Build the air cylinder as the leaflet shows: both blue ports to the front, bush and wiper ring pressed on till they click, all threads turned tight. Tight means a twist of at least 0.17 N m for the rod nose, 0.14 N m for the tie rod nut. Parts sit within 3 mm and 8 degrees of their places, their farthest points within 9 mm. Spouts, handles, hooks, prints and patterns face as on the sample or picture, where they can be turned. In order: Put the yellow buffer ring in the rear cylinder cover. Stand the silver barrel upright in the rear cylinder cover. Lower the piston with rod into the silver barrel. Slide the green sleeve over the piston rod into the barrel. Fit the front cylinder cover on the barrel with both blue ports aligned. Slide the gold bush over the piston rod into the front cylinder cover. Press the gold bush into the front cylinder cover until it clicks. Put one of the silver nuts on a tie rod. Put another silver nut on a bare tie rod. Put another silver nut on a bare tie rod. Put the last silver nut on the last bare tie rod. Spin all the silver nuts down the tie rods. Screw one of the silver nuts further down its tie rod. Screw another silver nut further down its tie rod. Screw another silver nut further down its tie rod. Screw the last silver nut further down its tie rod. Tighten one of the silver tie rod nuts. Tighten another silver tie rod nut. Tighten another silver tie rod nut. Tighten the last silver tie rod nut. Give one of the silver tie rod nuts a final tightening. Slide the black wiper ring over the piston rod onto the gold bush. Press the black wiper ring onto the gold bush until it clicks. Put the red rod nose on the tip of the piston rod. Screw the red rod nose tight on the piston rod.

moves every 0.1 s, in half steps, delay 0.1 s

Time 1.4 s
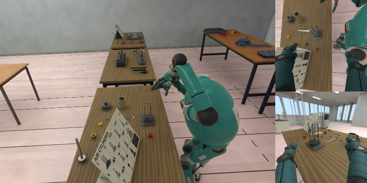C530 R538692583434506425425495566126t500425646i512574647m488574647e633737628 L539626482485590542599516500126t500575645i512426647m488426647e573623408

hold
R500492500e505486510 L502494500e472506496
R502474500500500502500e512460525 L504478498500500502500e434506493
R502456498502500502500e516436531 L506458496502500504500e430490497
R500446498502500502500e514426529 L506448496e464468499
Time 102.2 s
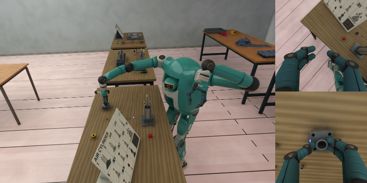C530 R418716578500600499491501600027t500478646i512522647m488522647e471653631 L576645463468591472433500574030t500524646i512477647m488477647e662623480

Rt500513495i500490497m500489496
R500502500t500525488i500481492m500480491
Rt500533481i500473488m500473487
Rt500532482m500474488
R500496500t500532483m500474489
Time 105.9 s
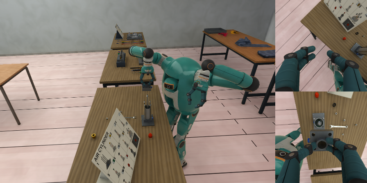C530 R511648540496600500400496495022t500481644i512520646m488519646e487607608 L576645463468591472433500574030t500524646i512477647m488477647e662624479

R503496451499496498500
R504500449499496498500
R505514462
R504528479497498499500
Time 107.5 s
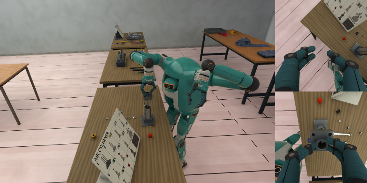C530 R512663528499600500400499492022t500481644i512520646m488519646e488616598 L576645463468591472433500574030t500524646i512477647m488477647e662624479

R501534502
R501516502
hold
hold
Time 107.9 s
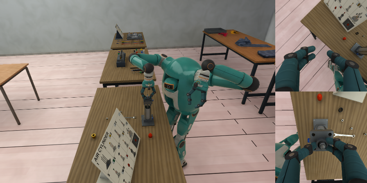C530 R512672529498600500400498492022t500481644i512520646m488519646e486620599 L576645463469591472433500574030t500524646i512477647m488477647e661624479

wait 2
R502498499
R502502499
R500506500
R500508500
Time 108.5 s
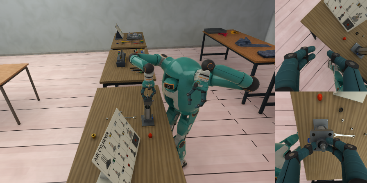C530 R512672529499600500400499492022t500481644i512520646m488519646e486620599 L576645463468591472433500574030t500524646i512477647m488477647e662624479

R501510502
R501508502
R501506502
R502506499
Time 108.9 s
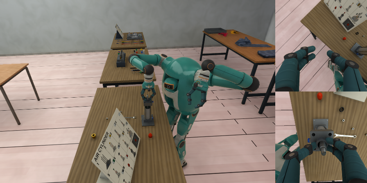C530 R512675529498600500400498492022t500481644i512520646m488519646e486622599 L576645463469591472433500574030t500524646i512477647m488477647e661624479

R502506499
R502508499t500530484i500473488m500473488
R503512501
R500496500
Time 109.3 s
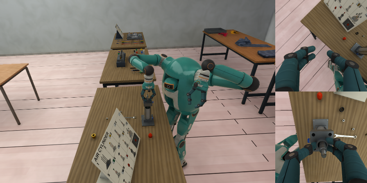C530 R512676529498600499400498492021t500481644i512520646m488519646e486622599 L576645463469591472433500574030t500524646i512477647m488477647e662623480

hold
hold
hold
hold
hold
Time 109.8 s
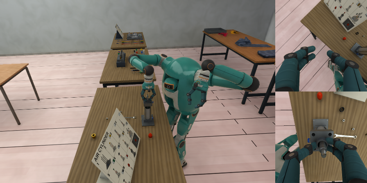C530 R512676529498600500400498492021t500481644i512520646m488519646e486622598 L576645463468591472433500574030t500524646i512477647m488477647e661624479

R503498501
R503500501
R503502501
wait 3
R502500499
hold
hold
R501496502
R502496503
hold
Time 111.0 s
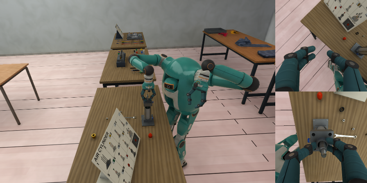C530 R512676529498600500400498492021t500481644i512520646m488519646e486622599 L576645463469591472433500574030t500524646i512477647m488477647e661624479

R503494501
R504496500
R504500500
R504502500
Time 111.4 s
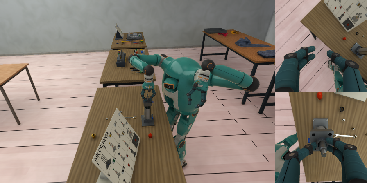C530 R512676529498600500400498492021t500481644i512520646m488519646e486622599 L576645463468591472433500574030t500524646i512477647m488477647e661624479

R503504501
R502504499
R502506499
R500504500
hold
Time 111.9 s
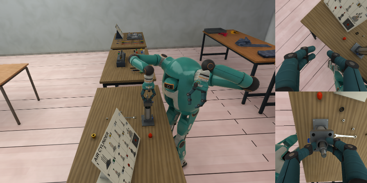C530 R512676529498600499400498492021t500481644i512520646m488519646e486622599 L576645463469591472433500574030t500524646i512477647m488477647e662624479

hold
R502502499
R503498498
hold
R502498496
R501496495
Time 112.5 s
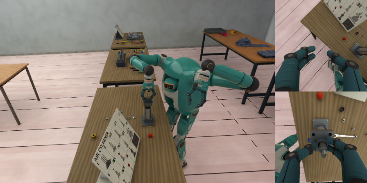C530 R512676529498600500400498492021t500481644i512520646m488519646e486622598 L576645463469591472433500574030t500524646i512477647m488477647e661624479

R501498497
R502496499
R499494498
R499498498
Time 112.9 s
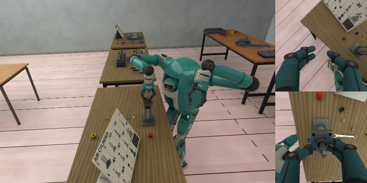C530 R512676528498600500400498492021t500481644i512520646m488519646e486622598 L576645463469591472433500574030t500524646i512477647m488477647e662624479

R499500498
R499502498
R499504498
hold
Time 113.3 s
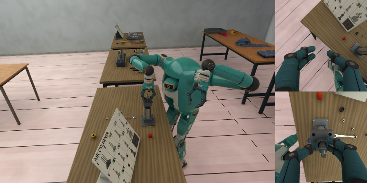C530 R512676528498600500400498492021t500481644i512520646m488519646e486622598 L576645463468591472433500574030t500524646i512477647m488477647e662624480

R496502498t500529485m500473487
R495500499
R497500499
R500500500
R502502499
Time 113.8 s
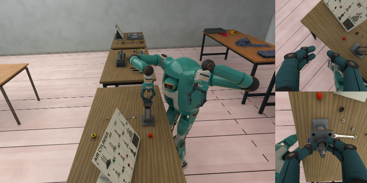C530 R511676528498600500400498492021t500481644i512520646m488519646e486622598 L576645463469591472433500574030t500524646i512477647m488477647e661624479

hold
R501504502
hold
R498502501
R502498503
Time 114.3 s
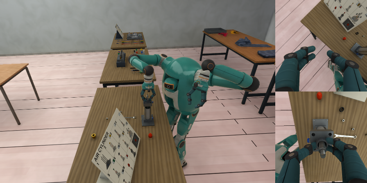C530 R511676529498600499400498492021t500481644i512520646m488519646e486623599 L576645463468591472433500574030t500524646i512477647m488477647e662624479

R504500502
hold
R500498500
R500500500
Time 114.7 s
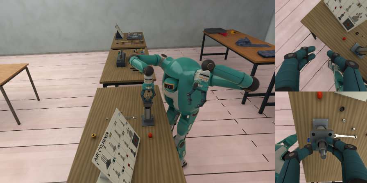C530 R512677529498600500400498492021t500481644i512520646m488519646e485623599 L576645463468591472433500574030t500524646i512477647m488477647e662624479

R500504500500498500500
R500508500
R501510502
R501510502
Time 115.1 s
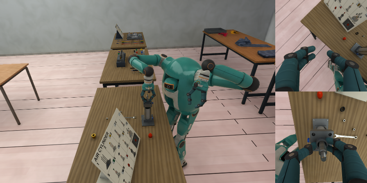C530 R512679529498600500400498491021t500481644i512520646m488519646e485624599 L576645463468591472433500574030t500524646i512477647m488477647e662624479

R500510500
R500512500
R500512500
R501510502
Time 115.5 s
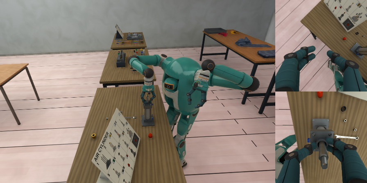C530 R512681529498600500400498491021t500481644i512520646m488519646e485625599 L576645463468591472433500574030t500524646i512477647m488477647e662624479

R501510502
R500512500
R500512500500500500500
R501514502
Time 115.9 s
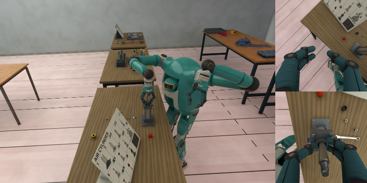C530 R512683529498600499400498491021t500481644i512520646m488518646e485626599 L576645463468591472433500574030t500524646i512477647m488477647e662624479

R501516502
R500516500
R500518500500500500500
R501518502501498502500
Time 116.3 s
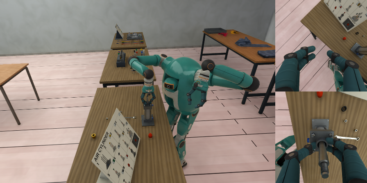C530 R511683529498600499400498491021t500481644i512520646m488518645e484626599 L576645463469591472433500574030t500524646i512477647m488477647e661623479

R501516502501498502500t500531483i500475489m500475489
R500516500501498502500
R498518501501498502500
R498516501501498502500
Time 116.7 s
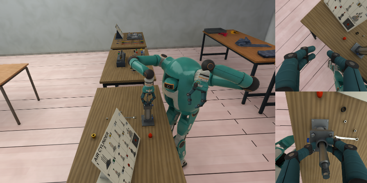C530 R511683529496600498401496489021t500481644i512520645m488518645e484626599 L576645463469591472433500574030t500524646i512477647m488477647e661624479

hold
R499498498500500500500 L499502498
hold
hold
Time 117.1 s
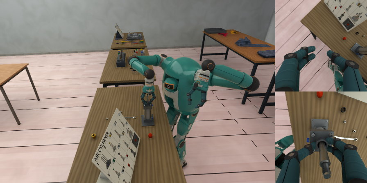C530 R511683529495600498401495488021t500481644i512520646m488518645e484626599 L576645463469591472433500574030t500524646i512477647m488477647e662624479

L500498500
hold
R499504498t500528486i500477491m500478491
R499502498t500514495i500489497m500490497
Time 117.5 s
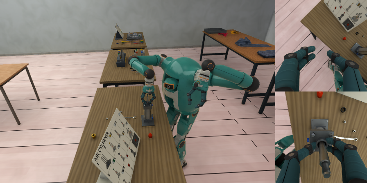C530 R511683529495600497401495488021t500481644i512520646m488518645e484626599 L576645463468591472433500574030t500524646i512477647m488477647e662624480

R499498498t500499500i500500501m500500501
Rt500498500i500502500m500501500
Rt500498500i500503500m500502500
Rt500498499i500504499m500503499
Rt500493500i500508500m500509500
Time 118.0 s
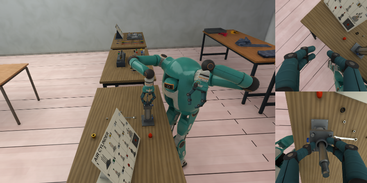C530 R511683529495600497401495488027t500477645i512522646m488521646e484626599 L576645463468591472433500574030t500524646i512477647m488477647e662624480

R500490500t500491500i500509500m500510500
R500478500t500494501i500510501m500507501
R500456500t500497501i500505501
R500436500i500500501
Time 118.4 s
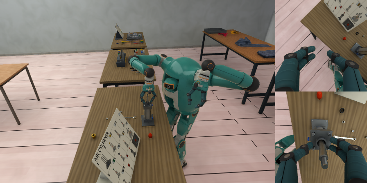C530 R511678529495600497401495488045t500469645i512532647m488530647e485623599 L576645463468591472433500574030t500524646i512477647m488477647e662624480

R497418499i500498500
R499412498
R500420500502504499500
R498436501502508499500i500499500
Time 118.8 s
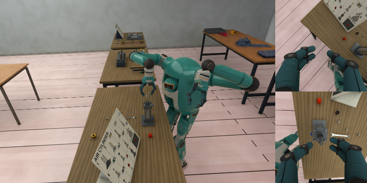C530 R511662529496600497401495489044t500469645i512531647m488530647e487616599 L576645463468591472433500574030t500524646i512477647m488477647e662624480

R486458508502512499500
R471474522501516497500
R453488535501520497500
R441496545501524497500
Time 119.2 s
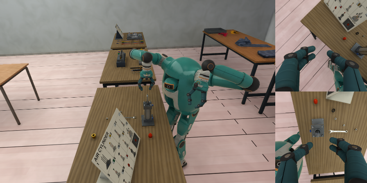C530 R507653532497600499400497499044t500469645i512530647m488530647e488611602 L576645463468591472433500574030t500524646i512477647m488477647e662624480

R444500543502522496500
R454502537502518496500
R475504520502510499500
R490502506
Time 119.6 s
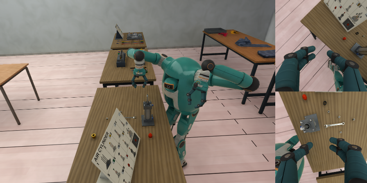C530 R496653541499600500401499514044t500469645i512530647m488530647e482613612 L576645463468591472433500574030t500524646i512477647m488477647e662624480

hold
hold
hold
B502502502
B506507507
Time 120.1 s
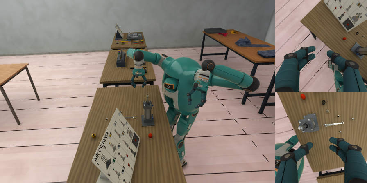C530 R495653541499600500401499514044t500469645i512530647m488530647e482613612 L576645463468591472433500574030t500524646i512477647m488477647e662624480

R501500497 B512513514
R500502493500500500500 B518519520
B524524525
B528529529
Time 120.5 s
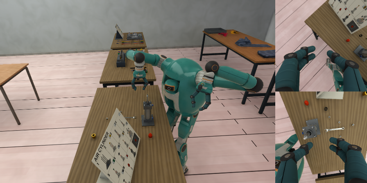C530 R497653528499600500400499509044t500469645i512530647m488530647e480613601 L581645454470590470430500571030t500524646i512477647m488477647e665624476

R499500498 B530532533
B532534536
B533536538
B533537538
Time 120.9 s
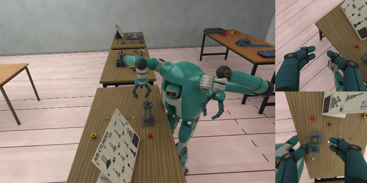C530 R502653495499600500400499497044t500469645i512530647m488530647e477613563 L594645432474591467422500562030t500524646i512477647m488477647e676624462

B532535536
B531533534
B528530531
B524526527
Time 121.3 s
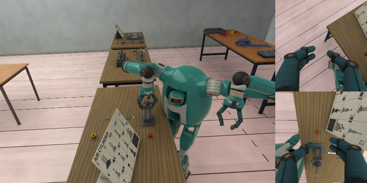C530 R509653469499600500401499488044t500469645i512530647m488530647e477613538 L606645414477591465416500555030t500524646i512477647m488477647e684624454

B520521523
B515515517
B510510510
B504504504
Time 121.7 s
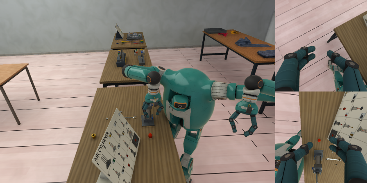C530 R515653452499600500402499482044t500469645i512530647m488530647e479613516 L616645404479591463413500549030t500524646i512477647m488477647e692624447

hold
hold
hold
hold
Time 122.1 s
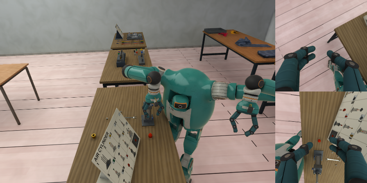C530 R515653453499600499402499482044t500469645i512530647m488530647e479613516 L616645405479591463413500549030t500524646i512477647m488477647e692624448

hold
hold
hold
R495478503e504480507
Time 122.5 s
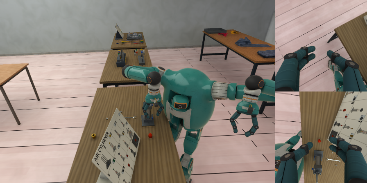C530 R515653452499600500402499482044t500469645i512530647m488530647e479613516 L616645404479591463413500549030t500524646i512477647m488477647e692624447

R485458505e506462517
R462452514498502500500e495466532
R438458524494502501500
R417472532487500505500
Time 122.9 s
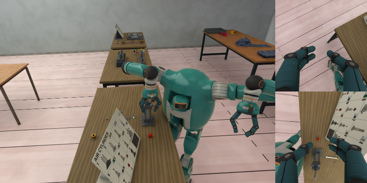C530 R507644455499600497402498482044t500469645i512530647m488530647e478606522 L616645404479590463413500549030t500524646i512477647m488477647e692623448

R404492537483500508500
R400504540480502511500
R400512540478502513500
R400516540481502514500
